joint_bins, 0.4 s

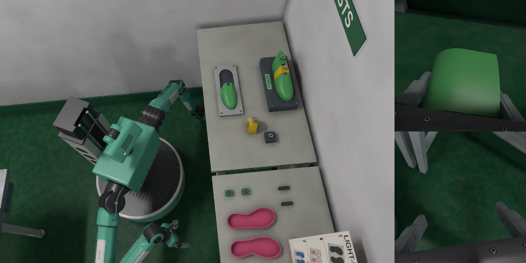R joints 52 71 -33 143 -103 88 2, 440 -274 580, 49 19 -85, 79 -50 34, 110. L joints -7 59 -65 57 -90 -52 2, 321 677 29, 89 22 -40, 25 -97 2, 90. Torso joints 133. Base. Camera 635 -333 2203, -18 35 -92, 93 35 -5

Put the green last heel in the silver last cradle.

128 128 128 128 128 128 128 255 116 148 135 164 148 129 107 185 128 128 128 128
